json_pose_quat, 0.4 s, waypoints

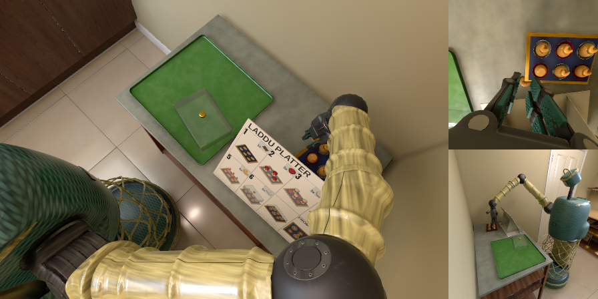R 750 -468 141, 1 1 -100, -48 -88 -1, 22. Base. Camera 327 -379 930, 25 15 -96, 63 -78 4
{"arm": {"position": [0.750, -0.468, 0.141], "rotation": [0.006, -0.969, 0.248, -0.006], "gripper": 0.022}, "base": [0.000, 0.000, 0.000]}

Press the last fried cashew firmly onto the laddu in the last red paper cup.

{"arm": {"position": [0.737, -0.517, 0.091], "rotation": [0.002, -0.969, 0.248, -0.006], "gripper": 0.016}}
